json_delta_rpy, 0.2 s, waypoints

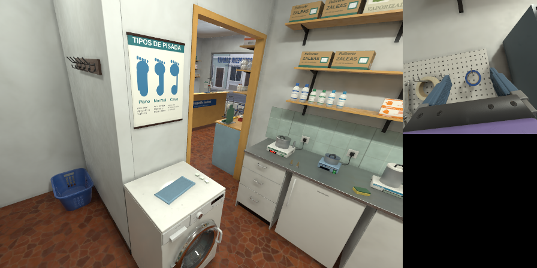R 581 337 781, 87 2 50, 2 -100 1, 88. Base. Camera -1887 -1404 857, -66 66 -36, 69 72 7

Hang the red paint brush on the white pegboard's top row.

{"arm": {"position": {"x": -51.4, "y": -1.1, "z": 2.0}, "rotation": {"roll": 0.4, "pitch": 0.1, "yaw": -0.3}}, "base": {"forward": -0.2, "left": 0.0, "turn_left": 0.0}}
